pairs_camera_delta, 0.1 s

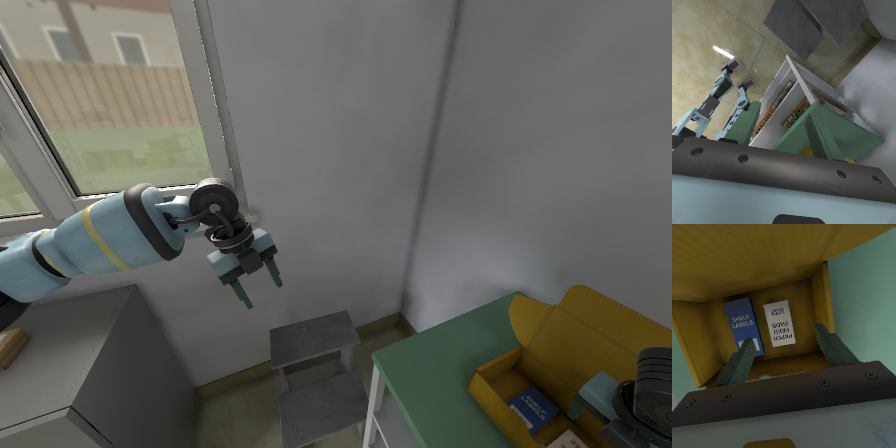R 451 361 370, 24 80 54, 39 43 -81, 79. L -153 141 469, 23 86 46, 72 -47 51, 60. Base. Camera 616, 0 -88 -47

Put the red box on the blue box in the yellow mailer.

R: position x=+31 y=+18 z=-35 rotation rx=+1.5 ry=-4.1 rz=-5.0 grip=+21 | L: position x=+0 y=+0 z=-1 rotation rx=+0.1 ry=+0.0 rz=+0.0 | base forward=+0 left=+0 turn_left=+0.0
